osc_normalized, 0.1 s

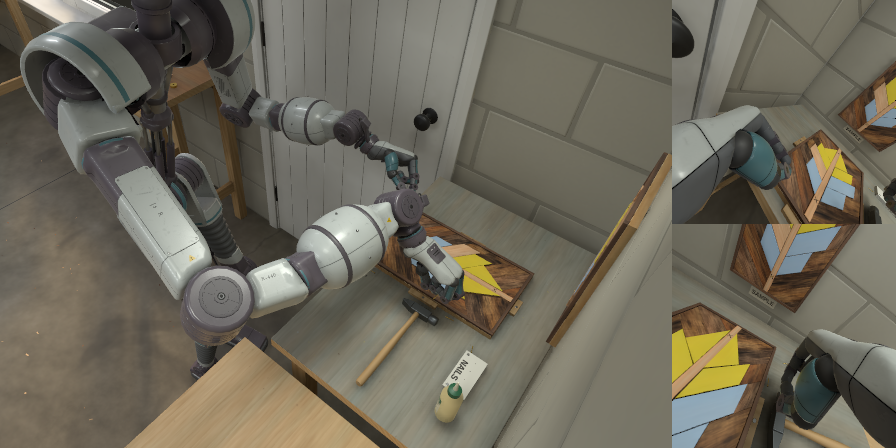R 738 -16 932, 9 -4 -100, 95 -31 10, 0, tips 24 50 133, 28 66 135, 9 55 81. L 557 282 947, 57 -68 -47, -72 -68 11, 0, tips 20 -49 152, 26 -65 155, 9 -54 85. Base. Camera 787 -750 1897, -27 63 -73, 90 43 3

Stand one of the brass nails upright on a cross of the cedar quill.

[-0.062, 0.031, 0.016, 0.000, 0.000, 0.105, 0.99, 0.000, 0.000, 0.000, 0.000, 0.000, 0.000, 0.000, 0.000, 0.000, 0.000, 0.000, 0.000, 0.000, 0.000, 0.000, 1.00, 0.000, 0.000, 0.000, 0.000, 0.000, 0.000, 0.000, 0.000, 0.000, 0.000, 0.000, 0.000]
